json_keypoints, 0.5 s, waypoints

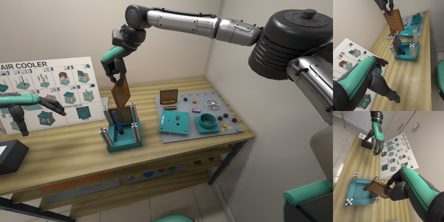R 554 49 287, -4 0 -100, 44 90 -2, 0, tips 15 39 124, 16 57 125, 7 45 63, -10 43 55, -22 42 51. L 501 322 191, -13 -11 -98, -64 77 0, 96, tips 15 12 123, 21 -106 124, 4 -106 125, -13 -107 122, -28 -104 102. Base. Head -14 41. Camera 108 -20 551, 69 -18 -70, -23 -97 1
{"right": {"points": [558.2, 48.8, 406.6, 549.1, 39.9, 286.9, 557.9, 57.8, 286.5], "thumb": [15.0, 39.5, 123.9], "index": [16.0, 57.0, 124.8], "middle": [6.7, 45.2, 63.1], "ring": [-10.5, 43.3, 55.4], "little": [-22.0, 41.8, 50.8]}, "left": {"points": [517.3, 335.2, 309.6, 464.1, 366.0, 191.4, 538.7, 277.2, 191.6], "thumb": [15.1, 12.0, 123.1], "index": [21.1, -105.7, 124.2], "middle": [4.0, -106.2, 125.3], "ring": [-12.5, -106.9, 121.5], "little": [-28.1, -104.4, 102.2]}, "base": [0.0, 0.0, 0.000], "head": [-0.237, 0.719]}

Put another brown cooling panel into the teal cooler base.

{"right": {"points": [524.6, 124.1, 409.4, 521.8, 115.4, 289.3, 523.9, 135.5, 289.5], "thumb": [16.8, 51.6, 119.7], "index": [17.9, 44.8, 120.3], "middle": [6.6, 45.2, 62.9], "ring": [-10.7, 43.7, 55.2], "little": [-21.6, 41.8, 50.7]}, "left": {"points": [517.1, 335.2, 310.1, 464.0, 365.9, 191.8, 538.6, 277.1, 192.1]}, "base": [0.1, 0.0, 0.000], "head": [-0.235, 0.719]}
